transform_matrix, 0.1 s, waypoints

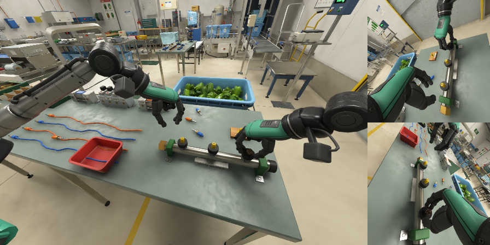R 454 -101 88, 1 -2 -100, 46 89 -1, 27, tips 14 27 124, 24 69 125, 6 69 124, -10 42 56, -22 42 51. L 456 154 173, 0 0 -100, -63 77 0, 26, tips 15 -27 125, 24 -67 125, 7 -68 125, -10 -40 66, -21 -39 60. Base. Head 15 29. Camera 182 23 424, 72 23 -65, 25 -97 -6
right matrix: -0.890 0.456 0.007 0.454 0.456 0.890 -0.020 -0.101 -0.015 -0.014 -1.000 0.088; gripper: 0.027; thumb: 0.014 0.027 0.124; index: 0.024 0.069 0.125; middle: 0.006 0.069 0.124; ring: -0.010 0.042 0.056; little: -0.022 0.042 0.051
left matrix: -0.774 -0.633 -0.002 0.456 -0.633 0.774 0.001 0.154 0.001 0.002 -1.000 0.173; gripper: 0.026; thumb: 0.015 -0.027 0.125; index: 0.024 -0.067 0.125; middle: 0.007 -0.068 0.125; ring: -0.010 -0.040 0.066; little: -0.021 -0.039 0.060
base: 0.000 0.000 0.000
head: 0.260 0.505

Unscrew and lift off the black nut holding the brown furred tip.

right matrix: -0.938 -0.347 -0.004 0.452 -0.347 0.938 -0.022 -0.102 0.011 -0.019 -1.000 0.084; gripper: 0.013; thumb: 0.016 0.045 0.119; index: 0.022 0.060 0.123; middle: 0.005 0.061 0.122; ring: -0.011 0.042 0.056
left matrix: -0.774 -0.633 0.004 0.457 -0.633 0.774 -0.006 0.154 0.001 -0.007 -1.000 0.174; index: 0.023 -0.067 0.125; ring: -0.010 -0.040 0.065; little: -0.021 -0.039 0.059
base: 0.000 0.000 0.001
head: 0.253 0.489
